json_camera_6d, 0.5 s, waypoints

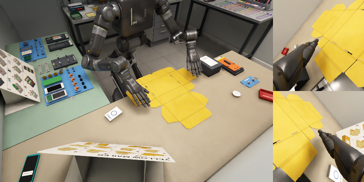R -4 32 889, -1 67 74, 75 49 -44, 29, tips 56 103 75, 26 141 100, 4 154 102, -18 145 98, -39 120 88. L 369 -164 1065, -1 65 76, -26 -74 62, 27, tips 55 -104 74, 26 -140 101, 4 -154 102, -18 -145 97, -39 -120 88. Base. Camera 1524, -1 -69 -73
{"right": {"position": [-0.004, 0.032, 0.889], "rotation": [0.658, -0.556, 0.508, 0.753, 0.491, -0.437], "gripper": 0.029, "thumb": [0.056, 0.103, 0.075], "index": [0.026, 0.141, 0.100], "middle": [0.004, 0.154, 0.102], "ring": [-0.018, 0.145, 0.098], "little": [-0.039, 0.120, 0.088]}, "left": {"position": [0.369, -0.164, 1.065], "rotation": [-0.964, 0.195, -0.179, -0.265, -0.737, 0.622], "gripper": 0.027, "thumb": [0.055, -0.104, 0.074], "index": [0.026, -0.140, 0.101], "middle": [0.004, -0.154, 0.102], "ring": [-0.018, -0.145, 0.097], "little": [-0.039, -0.120, 0.088]}, "base": [0.000, 0.000, 0.000]}

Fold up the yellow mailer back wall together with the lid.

{"right": {"position": [-0.003, 0.133, 0.858], "rotation": [0.276, -0.711, 0.646, 0.934, 0.039, -0.356], "gripper": 0.029, "thumb": [0.056, 0.104, 0.075], "index": [0.027, 0.144, 0.097], "middle": [0.004, 0.153, 0.102], "ring": [-0.018, 0.145, 0.098], "little": [-0.040, 0.122, 0.086]}, "left": {"position": [0.282, -0.186, 1.109], "rotation": [-0.999, -0.020, 0.025, 0.032, -0.709, 0.704], "gripper": 0.028, "thumb": [0.055, -0.104, 0.074], "index": [0.027, -0.143, 0.097], "middle": [0.004, -0.154, 0.102], "ring": [-0.018, -0.145, 0.097], "little": [-0.040, -0.123, 0.086]}, "base": [0.000, 0.000, 0.000]}
